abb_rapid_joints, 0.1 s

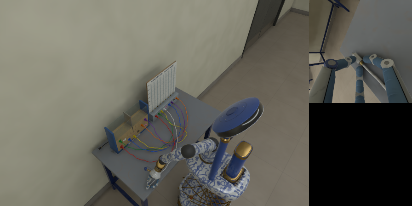R joints -84 51 -36 119 -57 -49 -135, 293 485 16, 1 67 -74, -3 -74 -67, 22, tips 0 -21 146, 17 6 145, -17 7 145. Torso joints 568. Base. Camera -269 986 1768, 47 -50 -72, -75 -66 -3
MoveAbsJ [-84.4,50.6,-36.0,118.6,-57.1,-48.6,-135.2], vmax, fine, tool0;
g_MoveTo 22.4;
Set_thumb [0.0,-21.3,146.4];
Set_index [16.9,6.4,144.9];
Set_middle [-17.1,6.7,144.9];
Set_torso [568.2];
Set_base [0.0,0.0,0.0];

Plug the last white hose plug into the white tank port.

MoveAbsJ [-84.4,51.0,-35.8,118.3,-56.9,-48.5,-135.2], vmax, fine, tool0;
g_MoveTo 6.1;
Set_thumb [0.0,-19.3,146.4];
Set_index [3.3,2.4,143.9];
Set_middle [-3.6,2.7,143.9];
Set_base [0.0,0.1,0.0];
